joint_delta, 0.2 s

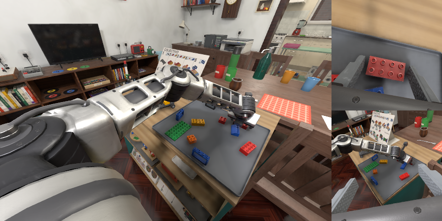R joints 66 67 -16 136 -73 66 13, 340 -134 381, 51 77 -38, 85 -53 4, 110. L joints 90 16 -116 59 -114 43 63, 692 126 26, 64 0 -77, 0 -100 0, 77. Torso joints 321. Base. Head 46 36. Camera 101 63 430, 56 58 -59, 72 -70 0

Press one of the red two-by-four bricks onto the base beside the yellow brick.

L499499500499500500500500 B500500500
